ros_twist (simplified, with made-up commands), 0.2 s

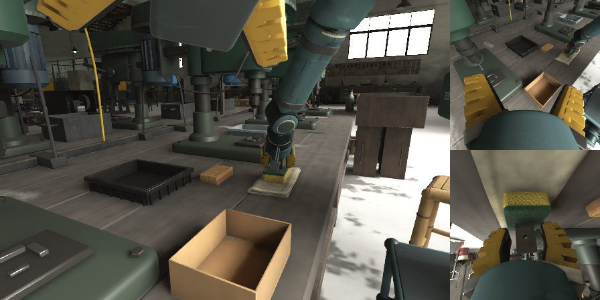R 547 -153 66, 21 -60 -78, 94 33 0, 48. L 456 422 328, 67 -61 -41, -72 -67 -17, 87. Camera 339 575 292, 46 -86 -24, -88 -47 -2

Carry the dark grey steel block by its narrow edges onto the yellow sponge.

right_twist: {linear: {x: 0.000, y: 0.000, z: 0.000}, angular: {x: 0.00, y: 0.00, z: 0.00}}
right_gripper: {position: 0.057}
left_twist: {linear: {x: 0.000, y: 0.000, z: 0.000}, angular: {x: 0.00, y: 0.00, z: 0.00}}
left_gripper: {position: 0.087}
